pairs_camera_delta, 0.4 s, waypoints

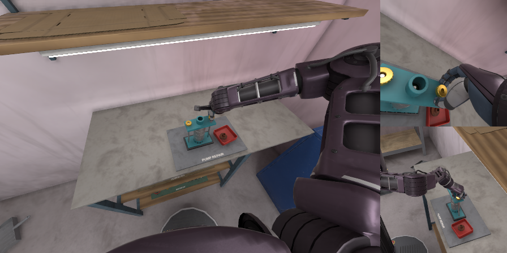R 97 -45 588, 0 63 78, 10 -77 63, 31, tips 12 18 104, 21 61 106, 5 61 105, -8 33 52, -18 34 47. Base. Head -7 52. Camera 1525, 0 -62 -78

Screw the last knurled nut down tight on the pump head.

position x=+1 y=+0 z=-1 rotation rx=+0.3 ry=-27.1 rz=-33.8 thumb thumb_x=+0 thumb_y=+0 thumb_z=+0 index index_x=-1 index_y=+0 index_z=+0 middle middle_x=+0 middle_y=+0 middle_z=+0 ring ring_x=+0 ring_y=+0 ring_z=+3 little little_x=+1 little_y=-1 little_z=+2 | base forward=+0 left=+0 turn_left=+0.0
